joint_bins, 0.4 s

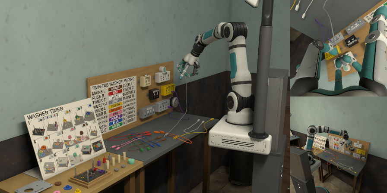R joints 48 8 97 23 53 -50, 505 -386 341, 48 -8 -87, 86 -14 49, 19, tips 0 -17 132, 109 -35 133, 11 14 133, -11 14 133, -113 -37 130. Torso joints 642. Base. Camera -268 1811 721, 42 -88 -22, -90 -43 0

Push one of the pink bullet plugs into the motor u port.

128 128 127 128 129 129 25 128 128 128 128 128 128 128 128 128 128 128 128 128 128 128 105 128 128 128
